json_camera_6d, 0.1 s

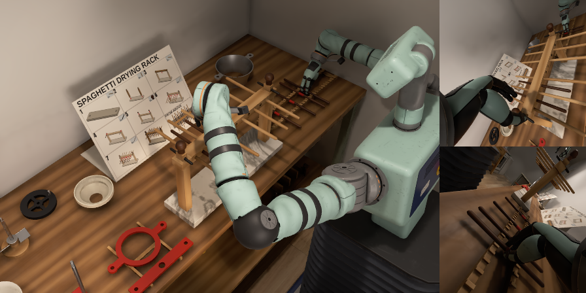R 348 -225 1927, -8 75 66, -67 45 -59, 5, tips 13 33 105, 19 51 107, 4 51 107. L -39 -47 1248, 0 70 72, 33 68 -66, 35, tips 12 -16 105, 18 -63 105, 4 -63 105. Base. Camera 1250, 1 -70 -72
{"right": {"position": [0.348, -0.225, 1.927], "rotation": [0.735, 0.489, -0.469, -0.674, 0.449, -0.587], "gripper": 0.005, "thumb": [0.013, 0.033, 0.105], "index": [0.019, 0.051, 0.107], "middle": [0.004, 0.051, 0.107]}, "left": {"position": [-0.039, -0.047, 1.248], "rotation": [0.943, -0.239, 0.233, 0.334, 0.678, -0.655], "gripper": 0.035, "thumb": [0.012, -0.016, 0.105], "index": [0.018, -0.063, 0.105], "middle": [0.004, -0.063, 0.105]}, "base": [0.000, 0.000, 0.000]}

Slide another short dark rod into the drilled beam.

{"right": {"position": [0.348, -0.229, 1.923], "rotation": [0.735, 0.489, -0.470, -0.674, 0.449, -0.587], "gripper": 0.000, "thumb": [0.012, 0.042, 0.101], "index": [0.019, 0.048, 0.106], "middle": [0.004, 0.046, 0.106]}, "left": {"position": [-0.039, -0.047, 1.248], "rotation": [0.943, -0.239, 0.233, 0.334, 0.677, -0.656], "gripper": 0.034, "thumb": [0.012, -0.015, 0.104], "index": [0.018, -0.063, 0.106], "middle": [0.003, -0.063, 0.106]}, "base": [0.000, 0.000, 0.000]}
